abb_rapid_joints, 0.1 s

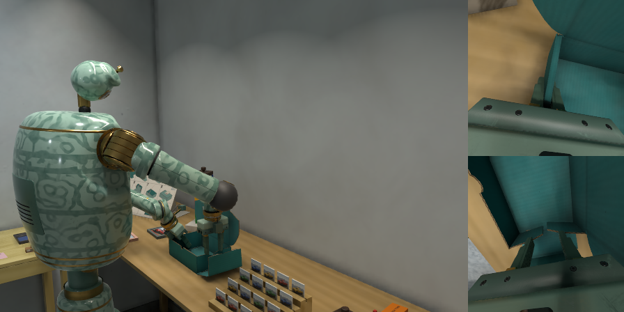R joints 61 35 -84 95 88 -93 8, 433 -168 839, 1 0 -100, 99 -16 1, 50. L joints 47 20 -86 88 32 -75 95, 476 48 789, 56 -9 -82, -17 -98 -1, 9. Torso joints 389. Base. Camera -572 -1318 1459, 69 71 -17, 72 -70 -1
T_ROB_R: MoveAbsJ [60.5,35.5,-84.2,94.7,88.4,-93.5,8.0], vmax, fine, tool0;
T_ROB_R: g_MoveTo 49.9;
T_ROB_L: MoveAbsJ [47.2,20.2,-86.3,88.0,31.6,-74.7,95.0], vmax, fine, tool0;
T_ROB_L: g_MoveTo 9.4;
Set_torso [388.6];
Set_base [0.0,0.0,0.0];

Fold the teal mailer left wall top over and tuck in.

T_ROB_R: MoveAbsJ [60.1,35.1,-84.4,93.7,88.1,-93.0,7.5], vmax, fine, tool0;
T_ROB_R: g_MoveTo 50.4;
T_ROB_L: MoveAbsJ [46.9,19.2,-87.1,84.4,30.5,-72.2,94.1], vmax, fine, tool0;
T_ROB_L: g_MoveTo 8.4;
Set_torso [387.1];
Set_base [0.1,-0.2,0.0];
